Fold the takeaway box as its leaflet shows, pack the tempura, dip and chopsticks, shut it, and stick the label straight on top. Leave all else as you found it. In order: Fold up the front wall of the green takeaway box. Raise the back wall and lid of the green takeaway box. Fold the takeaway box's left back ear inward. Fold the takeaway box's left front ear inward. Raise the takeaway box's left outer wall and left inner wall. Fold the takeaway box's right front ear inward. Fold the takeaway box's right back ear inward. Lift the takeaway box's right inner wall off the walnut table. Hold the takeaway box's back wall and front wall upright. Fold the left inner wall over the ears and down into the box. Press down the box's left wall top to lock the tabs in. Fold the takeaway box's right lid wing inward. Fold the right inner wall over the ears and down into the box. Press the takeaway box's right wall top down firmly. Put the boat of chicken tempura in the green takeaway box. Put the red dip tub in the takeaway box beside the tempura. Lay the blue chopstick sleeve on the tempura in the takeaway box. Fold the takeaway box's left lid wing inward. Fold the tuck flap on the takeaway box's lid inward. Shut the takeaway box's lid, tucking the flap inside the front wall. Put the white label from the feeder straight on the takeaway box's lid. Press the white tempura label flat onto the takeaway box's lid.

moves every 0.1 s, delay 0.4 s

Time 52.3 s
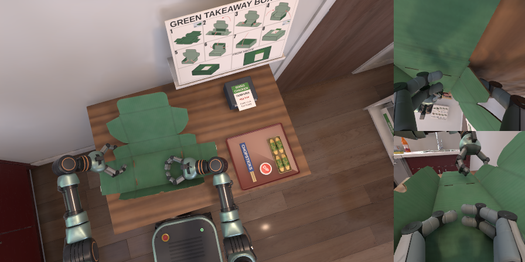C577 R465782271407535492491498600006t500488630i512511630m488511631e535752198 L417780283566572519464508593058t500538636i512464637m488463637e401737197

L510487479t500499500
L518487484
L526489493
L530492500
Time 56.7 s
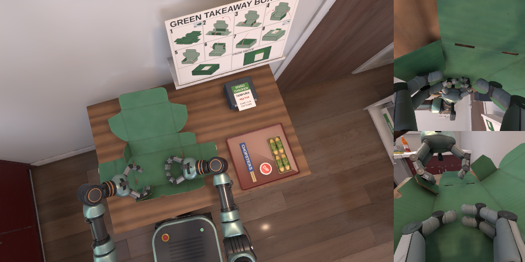C577 R465782270407535492491498600006t500488630i512511630m488511631e535752198 L444775261566571524466500594058t500538636i512464637m488464637e421753172

L488460509494499498500
L486471507493496499500
L482481505493492499500
L479492504493489499500i500500499
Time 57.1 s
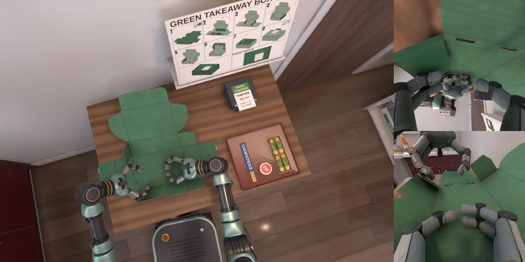C577 R465782270407535492491498600006t500488630i512511630m488512631e535752198 L443769262567571522466502594058t500538636i512463637m488463637e420752174

L478498503493487500500
L477499503492486500500
L477499503492486500500
L477499503493486500500
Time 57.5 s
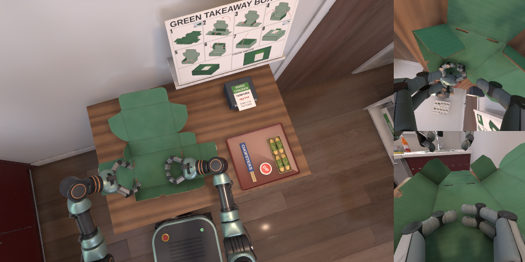C577 R465782270407535492491498600006t500488630i512511630m488511631e535752198 L436758264566572521459512590058t500538636i512463638m488463637e413749181

Rm500516509 L477500502493486500500
L477500502492486500500
L478500503492487499500
L480501503493486499500
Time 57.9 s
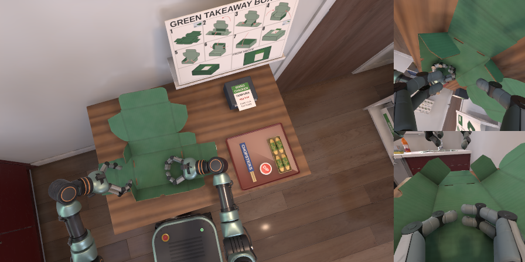C577 R465782270407535492491498600006t500488630i512511630m488511631e535752198 L427757264562574526441522578058t500538636i512463637m488463637e405748180

L484503502494486499500
L488505501494486499500
L492507501494486499500
L493508501494486498500
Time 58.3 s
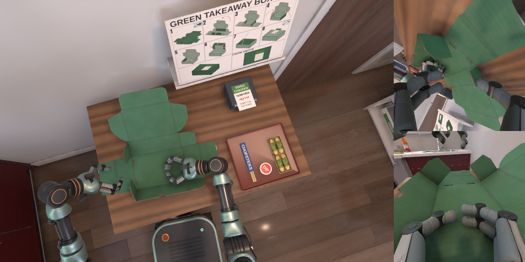C577 R465782270407535492491498600006t500488630i512511630m488511631e535752198 L417756265556577530427530561058t500538636i512463637m488463637e397746178

L493508501494486498500
L493508501494486498500
L494508501493486498500
L493508501494485498500
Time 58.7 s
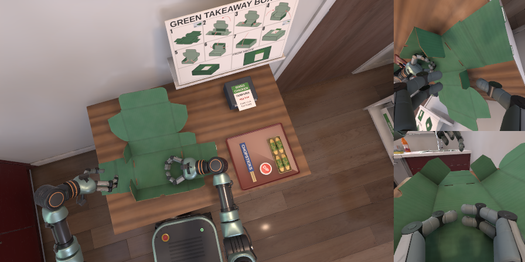C577 R465782270407535492491498600006t500488630i512511630m488511631e535752198 L412758265551579534416536541058t500538636i512463637m488463637e394746175

L494508502494485498500
L493508501494486498500
Rm500516508 L494508501494485498500
L493508501494485498500
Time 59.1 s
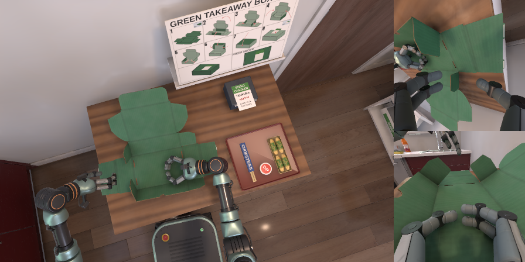C577 R465782270407535492491498600006t500488630i512511630m488511631e535752198 L409761265546581537411542519058t500538636i512463637m488463637e393747172

L494508501494485498500
L493508501493485498500
L494507502494486498500
L494508502494486498500
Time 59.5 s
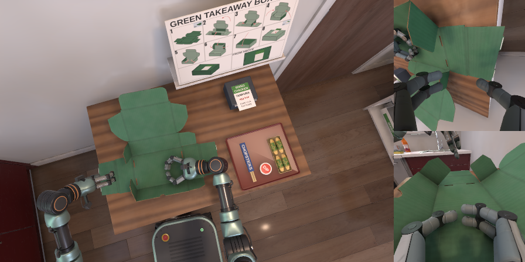C577 R465782270407535492491498600006t500488630i512511630m488511631e535752198 L406765264540583540411545495058t500538636i512463637m488463637e393747170

Rm500515509 L493508501494486499500
L493508501494486499500
L494508501494486498500
L494509501494487498500
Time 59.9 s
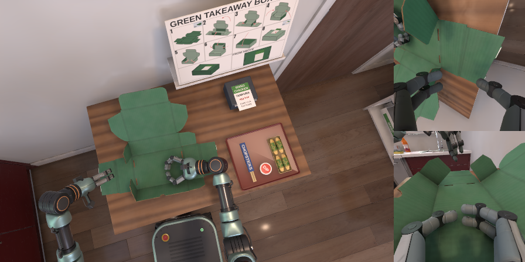C577 R465782270407535492491498600006t500488630i512511630m488511630e535752198 L403768264533585540416546472058t500538636i512463637m488463637e394748169

L494511501495489499500
L494513501497492499500
L495517501498496499500
L496518501
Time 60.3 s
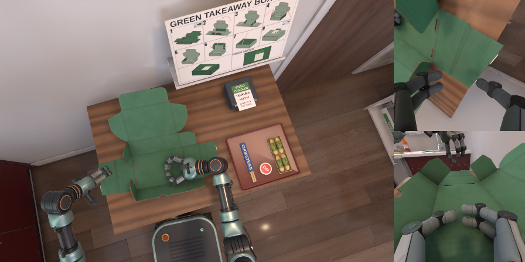C577 R465782270407535492491498600006t500488630i512511630m488511630e535752198 L400771264527588539426545451058t500538636i512463637m488463637e395749169

L498512501
hold
L500501502
hold
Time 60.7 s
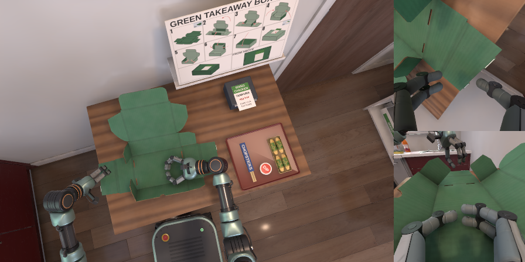C577 R465782270407535492491498600006t500488630i512511630m488511630e535752198 L398777264525589538431544442058t500538636i512463637m488463637e396749168

L500501502
L499506501
L498511500
L499514501
L501515502
L505511503
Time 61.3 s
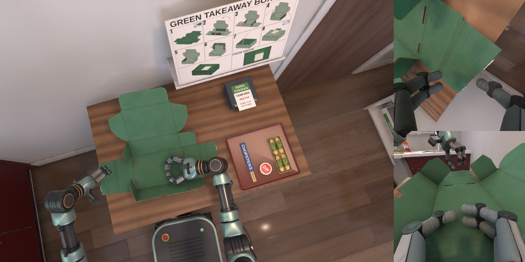C577 R465782270407535492491498600006t500488630i512511630m488511630e535752198 L397779264525589538431544442058t500538636i512463637m488463637e396749167

L508505503
L509501503
L508499503
Rm500515510 L505496503
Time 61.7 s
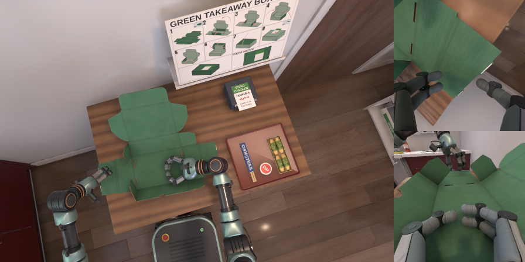C577 R465782270407535492491498600006t500488630i512511630m488511630e535752198 L397784263525589538431544442058t500538636i512463637m488463637e397750166

L502493503
L502491503t500499500
L502491502
L503492502t500497500
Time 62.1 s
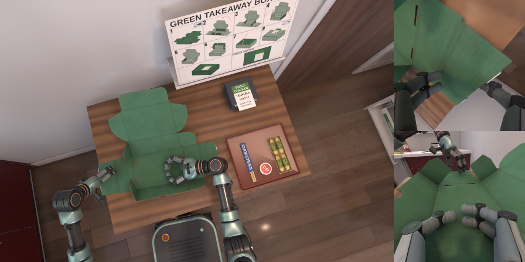C577 R465782270407535492491498600006t500488630i512511630m488511630e535752198 L401785264525589538431544442058t500538636i512463637m488463637e401751167

L503492502
L503488502
L502482503t500495499
L503479502
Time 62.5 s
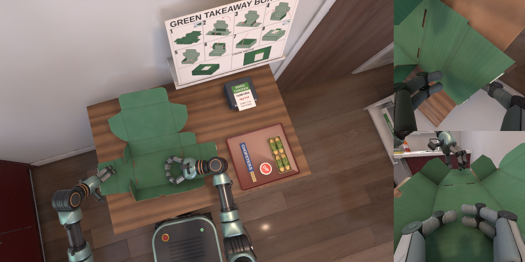C577 R465782271407535492491498600005t500488630i512511630m488511631e535752198 L402781264525589538431544442060t500540636i512463637m488463637e401751168

Rm500515509 L505477503
L508475504
L510474504
L512474504
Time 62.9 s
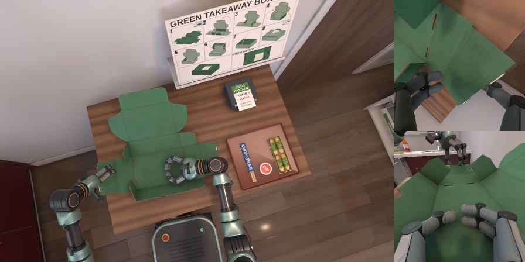C577 R465782271407535492491498600005t500488630i512511630m488511631e535752198 L403776265525589538431544442058t500538636i512463637m488463637e401750169

L514476505t500500499
L509484504
hold
Rm500516509 L500500502
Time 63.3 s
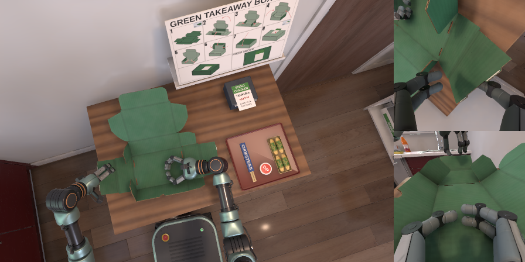C577 R465782271407535492491498600005t500488630i512511630m488511631e535752198 L406765265525589538431544442057t500537636i512463637m488463637e402749174

hold
L500499502500499499500t500500501
L502491503499496493500
L506483505499495486500
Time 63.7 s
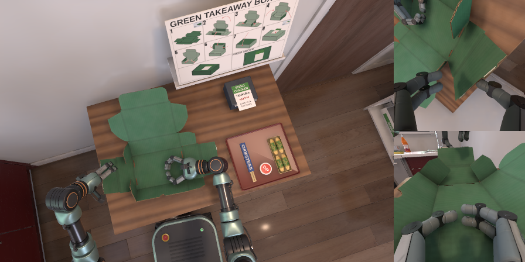C577 R465782271407535492491498600005t500488630i512511630m488511631e535752198 L410758266525589538431544442057t500537636i512463637m488463637e406749178

Rm500516508 L516479507499498483500
L525480508500501482500
L526486507500502485500
L521492506500502488500
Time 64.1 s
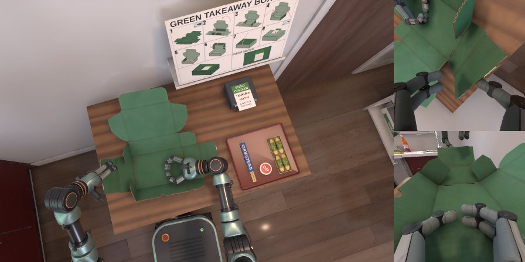C577 R465782271407535492491498600005t500488630i512511630m488511631e535752198 L410756266528588538435547440058t500538636i512463637m488463637e405748179

L519495506500503489500
L520496507500503489500
L527498508499503487500
L534500510498504485500
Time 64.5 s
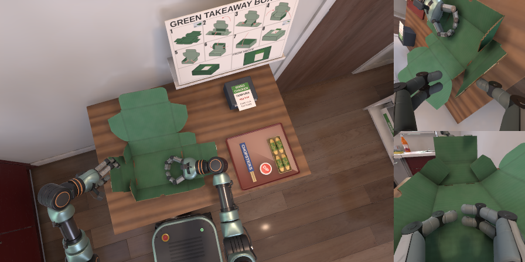C577 R465782271407535492491498600005t500488630i512511630m488511630e535752198 L418748268546580538447559439058t500538637i512463637m488463637e402746182

L536503511498504484500
L534507510498503486500t500500499
L531512509499503487500
L526513508499502488500
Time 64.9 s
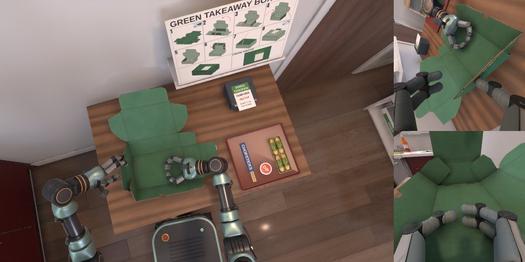C577 R465782271407535492491498600005t500488630i512511630m488511630e535752198 L429745271562570535457568441058t500538636i512463637m488463637e405746184

L503505506495498494500
Rm500516509 L479496504491495500500
L467493502489493503500t500500501
L465495501488493503500
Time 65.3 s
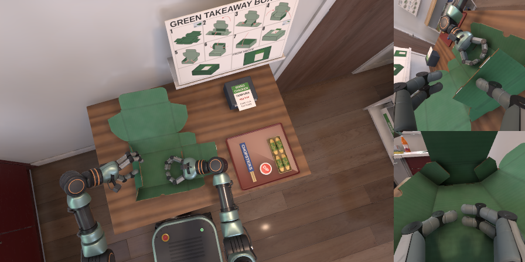C577 R465782271407535492491498600005t500488630i512511630m488511630e535752198 L445748274578556530469575442058t500538636i512463637m488463637e414747186

L467499501488493503500
L468502500488494503500
L470504499488494502500
Rm500515509 L471506498488493502500
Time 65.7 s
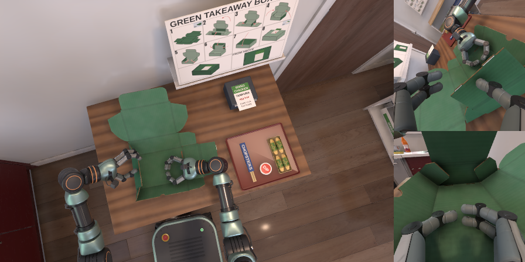C577 R465782270407535492491498600006t500488630i512511630m488511630e535752198 L442747275579555528475571434058t500537635i512463637m488463637e409745188

L470506498488493503500
L472505499489494503500
L482504500493496502500
hold
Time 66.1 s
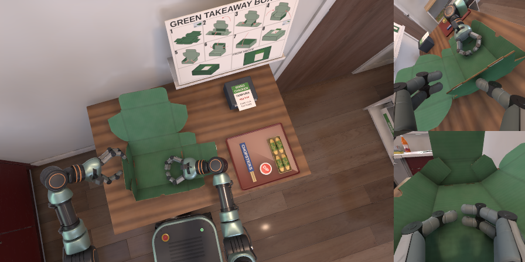C577 R465782270407535492491498600006t500488630i512511630m488511630e535752198 L426747274573564525480555419058t500538636i512463637m488463637e399741189

hold
hold
hold
R500503499 L496498498494496498500t500498497i500505494m500504494
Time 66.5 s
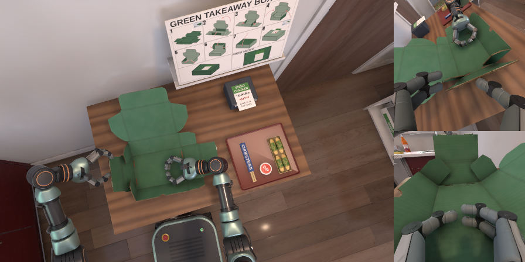C577 R465782271407535492491498600005t500488630i512511630m488511630e535752198 L415750273569569521486542410058t500538636i512463637m488463637e393738190

R502493499498500498500t500496500i500504500m500520509 L492496494489492497500t500488494i500513494m500512494
R507488502501500494500t500487500i500513500m500529505 L491495492487491496500t500489494m500512495
R514486503504499489500t500480500i500518500m500527497 L494494490487491496500i500511498m500511498
R520487502506498486500t500479505i500523507m500513499 L502493490488490496500t500496498i500511499m500511499
R521488501506498485500t500485506m500501500 L512495493488490496500i500506499m500506499
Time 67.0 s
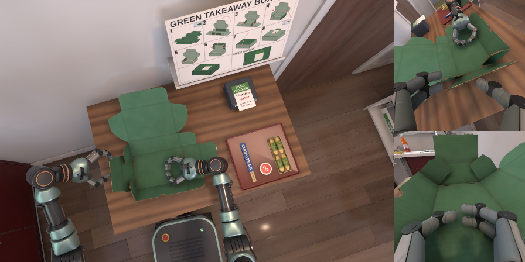C577 R465782270407536492491499600006t500488630i512511630m488513632e535752198 L414749273569570520488538408056t500537636i512464636m488464636e392738190

R520489503505499485500m500495501 L521498497488491496500t500496500i500505500m500506500
R520490504505499486500 L527501500489492495500t500494500i500504500m500505500
R524492504505499488500t500499501i500501500 L534506502492494496500t500495500i500504500m500504500
R530494503504499490500 L540510504495496498500t500496500
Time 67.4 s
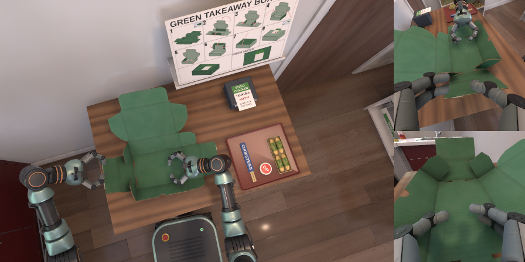C577 R470777272413550493490496599046t500471631i512527632m488542636e537753198 L412747270570569517504520402032t500526630i512478631m488478631e389737188

R539495502502499494500t500499500m500499500 L546514505497497499500t500496500
R546497502 L547517505t500496500
R550498502500500499500 L548520505499499500500t500498499i500503499m500503499
R547499501 L543522505t500498500i500501500m500501500
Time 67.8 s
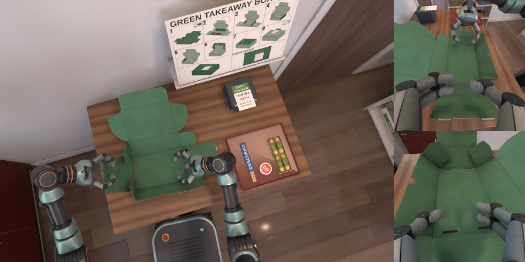C577 R480774274426567497487491599057t500463636i512537637m488538637e539752199 L423748270573567515516504401020t500521630i512484631m488484631e397740190

R530499501 L533530504i500499500m500499500
L521537502500499500500i500499500m500499500
R498499499 L509542501
L502543499
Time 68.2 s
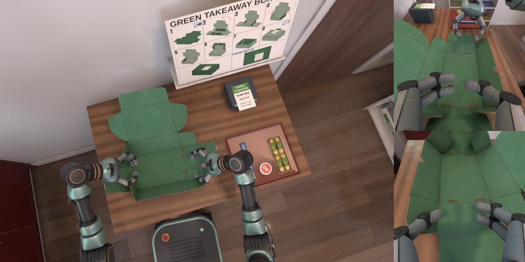C577 R498772275430571497486490598058t500462636i512537637m488537637e556750201 L443755272573567514519500402015t500517630i512485630m488485631e415744190

L500536499
L500525499
L500513499
hold
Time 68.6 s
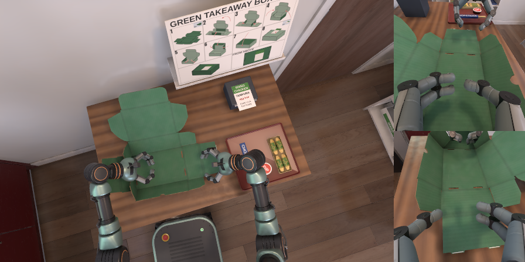C577 R506772275430571497486490598058t500462636i512537637m488537637e564747201 L454771274573567515520500402014t500516630i512485630m488485630e425746188

hold
hold
Lm500499501
L499499498
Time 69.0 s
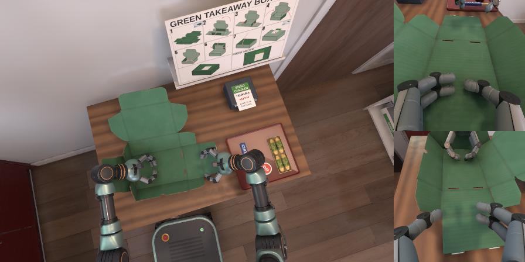C577 R506772275430571497486490598058t500462636i512537637m488537637e564747201 L454783274573567515520500402014t500516630i512485630m488485630e424747187

R499499499 L499498496
hold
hold
hold
L500501499
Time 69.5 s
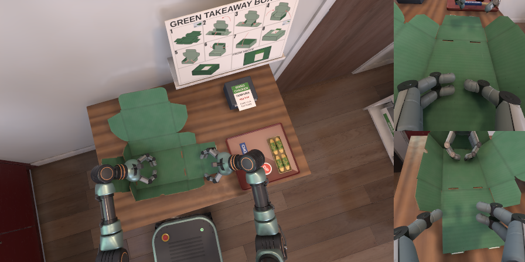C577 R506772275430571497486490598058t500462636i512537637m488537637e564747201 L454782274573567515520500402014t500516630i512485630m488485631e425747186

R500500499 L500503499
L500504499
hold
L499504498
hold
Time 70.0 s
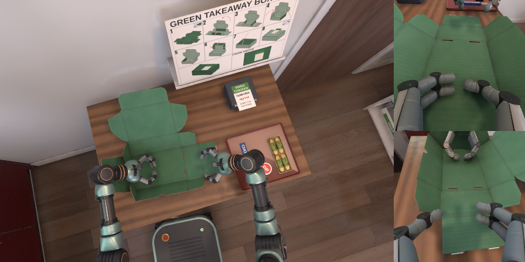C577 R506772275430571497486490598058t500462636i512537637m488537637e564747201 L454783273573567515520500402014t500516630i512485630m488485630e425747186

hold
R511501488501499501500
R521503478502499501500 L499506498m500499502
R517508473 L499508497m500498503
R504512476 L499510497
R488511484 L499512497m500497504
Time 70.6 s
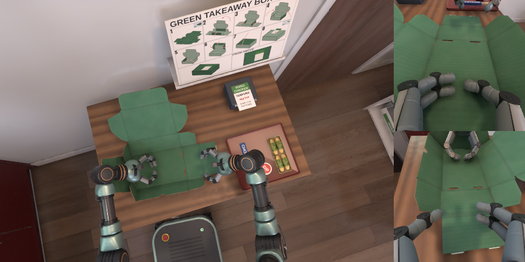C577 R506772275430571498486490598058t500462636i512537637m488537637e564747201 L454783273573567515520501402014t500516630i512485630m488486629e425747186

R478507493 L498513497
R474504502500499500500 L498515496m500496505
R475500510 L498515496m500495506
R478496516 L498516495m500494507
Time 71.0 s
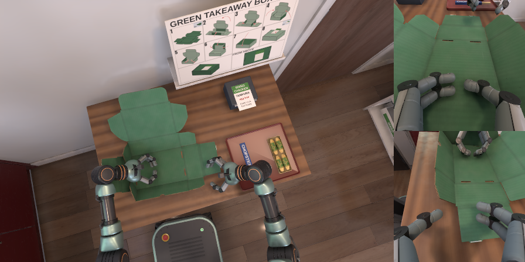C577 R512776265429571498485488598058t500462636i512537637m488537637e574746191 L454783274573567516520502402013t500516630i512485630m488486628e424747186

R480491520 Lm500493508
R479487519 Lm500492509
R476486514
R472488507t500501500 Lm500491510
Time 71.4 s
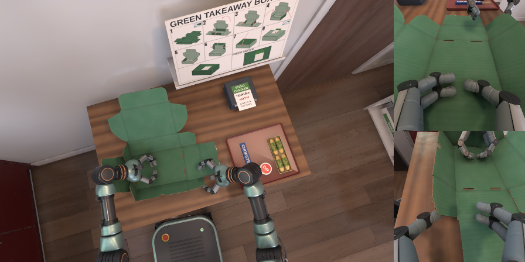C577 R503778265429571498485487598058t500462636i512537637m488537637e563751191 L454783274573567517520503402013t500516630i512485630m488488627e425747186

R469491500 Lm500490510
R470496493 Lm500489511
R472500490 Lm500488511
R478505489 Lm500487511
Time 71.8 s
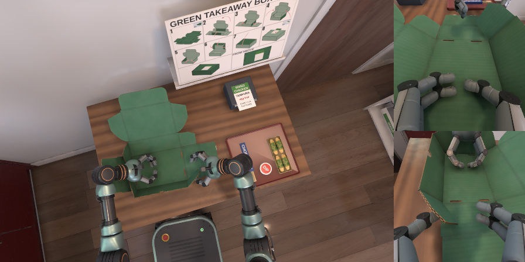C577 R494774272429571498484487598058t500461636i512537637m488537637e552751199 L454783274572567517520503402012t500516630i512485630m488488627e425747186

R482508489 Lm500487511
R488509490 Lm500486511
R494507493 Lm500485511
R508497507
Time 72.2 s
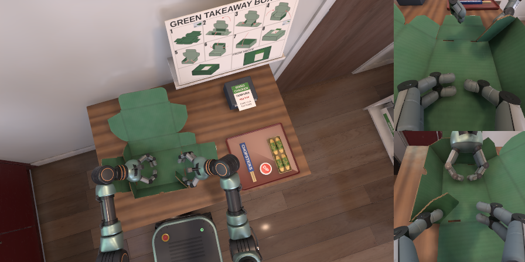C577 R482771270429571498484487598057t500463636i512537637m488537637e539752197 L454783274572567517520503402013t500516630i512485630m488488628e425747186

R522487522 L499517496m500484512
R534487526t500499500 Lm500484512
R539493524 Lm500483512
R538499526498500500500
